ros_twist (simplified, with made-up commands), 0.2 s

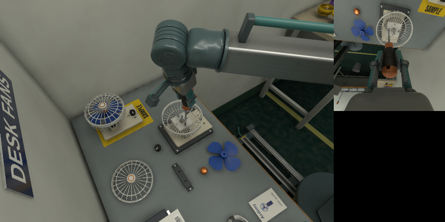R 635 666 1058, 6 -25 -97, 98 20 1, 32. Base. Camera 340 892 1518, 51 -27 -82, -52 -85 -4

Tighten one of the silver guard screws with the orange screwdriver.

twist: {linear: {x: -0.010, y: -0.009, z: -0.001}, angular: {x: 0.01, y: 0.00, z: 2.04}}
gripper: {position: 0.000}
cmd_vel: {linear: {x: 0.000, y: 0.000}, angular: {z: 0.00}}
